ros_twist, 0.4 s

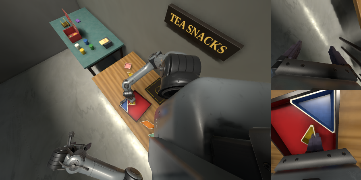R 230 -275 858, -10 7 -99, 81 -58 -12, 2. L 514 114 1049, 7 -6 -100, -100 -6 -6, 94. Base. Head -83 69. Camera 166 -55 1762, 4 -36 -93, -99 -12 0

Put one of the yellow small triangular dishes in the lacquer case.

right_twist: {linear: {x: 0.000, y: -0.002, z: -0.028}, angular: {x: 0.00, y: 0.00, z: 0.00}}
right_gripper: {position: 0.000}
left_twist: {linear: {x: 0.000, y: 0.000, z: 0.000}, angular: {x: 0.00, y: 0.00, z: 0.00}}
left_gripper: {position: 0.094}
cmd_vel: {linear: {x: 0.000, y: 0.000}, angular: {z: 0.000}}
head: {pan: 0.00, tilt: 0.00}
